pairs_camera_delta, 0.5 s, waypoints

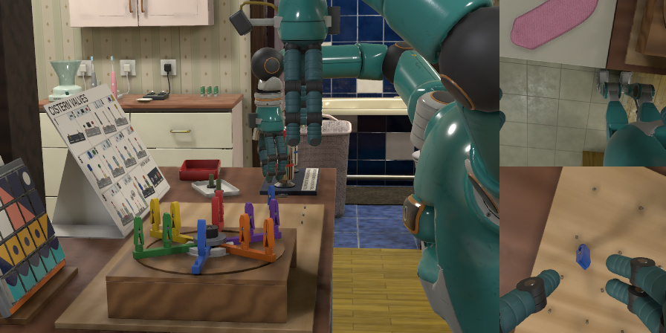R 45 12 1743, 3 98 20, 29 18 -94, 38, tips 0 -28 145, 12 27 147, -12 27 147. L 62 -52 935, 2 98 21, 5 -21 98, 126, tips 0 75 145, 12 -74 147, -12 -74 147. Base. Camera 466, -2 -98 -20

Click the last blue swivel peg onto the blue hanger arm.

R: position x=+0 y=+1 z=+4 rotation rx=+0.5 ry=-0.2 rz=+0.2 grip=+1 thumb thumb_x=+0 thumb_y=+0 thumb_z=+0 index index_x=+0 index_y=+0 index_z=+0 middle middle_x=+0 middle_y=+0 middle_z=+0 | L: position x=+0 y=+1 z=+0 rotation rx=+0.0 ry=+0.1 rz=+0.0 | base forward=+0 left=+0 turn_left=+0.0
